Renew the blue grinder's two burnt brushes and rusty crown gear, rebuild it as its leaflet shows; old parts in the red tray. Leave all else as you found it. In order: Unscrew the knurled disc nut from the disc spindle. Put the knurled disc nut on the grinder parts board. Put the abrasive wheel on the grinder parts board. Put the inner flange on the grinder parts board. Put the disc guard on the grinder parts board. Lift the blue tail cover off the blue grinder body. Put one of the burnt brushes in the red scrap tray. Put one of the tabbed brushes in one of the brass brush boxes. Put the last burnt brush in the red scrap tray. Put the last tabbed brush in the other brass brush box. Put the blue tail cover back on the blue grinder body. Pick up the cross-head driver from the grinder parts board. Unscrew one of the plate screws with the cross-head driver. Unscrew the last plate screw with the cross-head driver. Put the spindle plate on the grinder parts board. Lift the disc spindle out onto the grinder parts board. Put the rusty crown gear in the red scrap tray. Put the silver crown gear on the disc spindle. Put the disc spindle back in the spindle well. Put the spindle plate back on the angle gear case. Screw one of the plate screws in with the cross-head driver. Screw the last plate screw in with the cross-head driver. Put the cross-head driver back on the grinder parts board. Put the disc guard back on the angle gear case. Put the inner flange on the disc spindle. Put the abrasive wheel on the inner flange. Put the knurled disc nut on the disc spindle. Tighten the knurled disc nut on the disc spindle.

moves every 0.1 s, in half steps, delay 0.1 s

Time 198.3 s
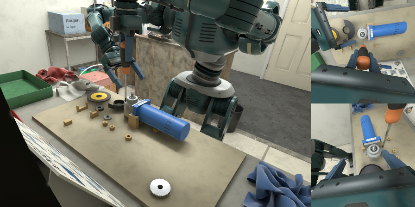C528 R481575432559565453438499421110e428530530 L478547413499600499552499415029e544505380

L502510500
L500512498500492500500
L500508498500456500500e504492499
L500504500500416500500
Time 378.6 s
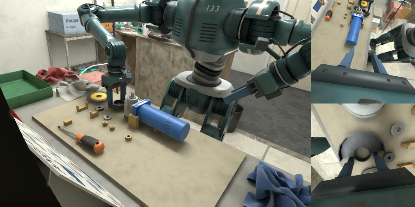C528 R465603441498600501438500421048e426528503 L553560383446571544563499578052e652520390

R500500500500500500460
R500500500500500500490
R500500500500500500490
R500500500500500500490
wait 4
R500478500
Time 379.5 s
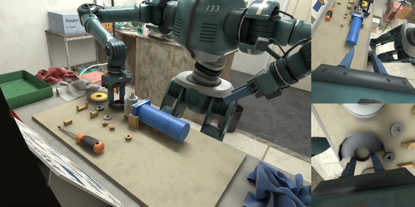C528 R465603441498600501438500421044e426528503 L553560383446571544563499578052e652520390

R500458500
R500448498
R502446498e497470505
R503432495e496464503
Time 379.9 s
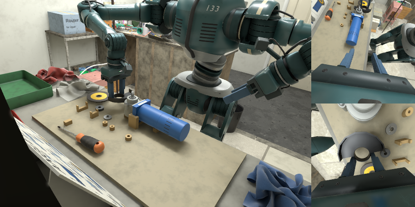C528 R465593441498600501438499421044e426523504 L553560383446571544563499578052e652520390

R507418491e500462498
R519414475e502460475
R534418457500500500500e508460448
R547434436e518466418
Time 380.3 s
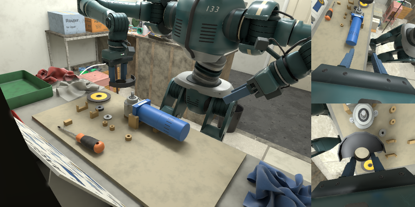C528 R469575436498600501438499421044e427514498 L553560383446571544563499578052e652520390

R556460427e525478407
R549496434e526496417
R535526450e521510440
R518538473
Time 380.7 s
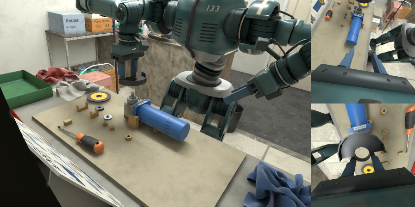C528 R478571423498600501438500421044e431512483 L553560382446571544563499578052e652520390

R507536491
R500534500
R500532500
R500518500
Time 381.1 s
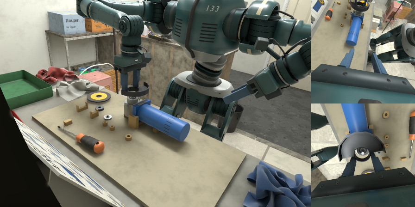C528 R480580421498600501438499421044e432517478 L553560383446571544563499578052e652520390

R500506500
hold
hold
R498500498
R496502499
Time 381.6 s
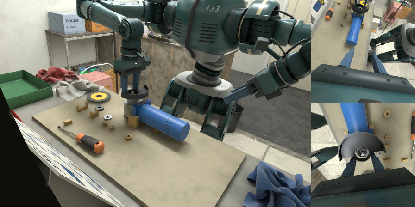C528 R480581421498600501438499421044e432517478 L553560383446571544563499578052e652520390

R498506498
R500508500
R502510500
R502508500
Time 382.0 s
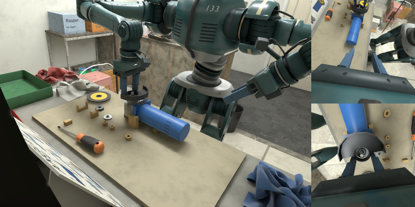C528 R480582421498600501438499421044e432518478 L553560383446571544563499578052e652520390

R500504500
R500502500
hold
hold
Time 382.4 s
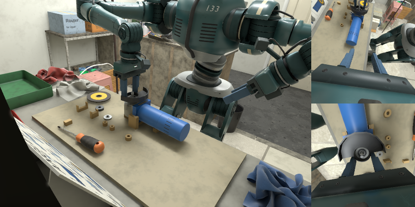C528 R480583421498600501438499421044e432518478 L553560383446571544563499578052e652520390

R500504500
R500508500
R500512500
R500512500
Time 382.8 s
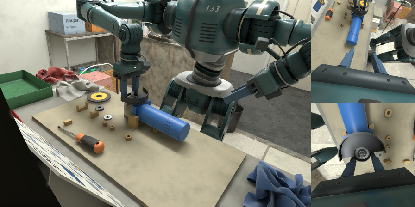C528 R480585421498600501438499421044e433519478 L553560383446571544563499578052e652520390

R500512500
R500514500
hold
hold
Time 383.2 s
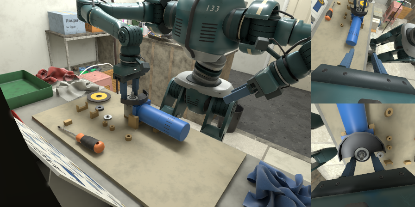C528 R480586421498600501438499421044e432520478 L553560383446571544563499578052e652520390

hold
R500506500
R500500500
R500498500
hold
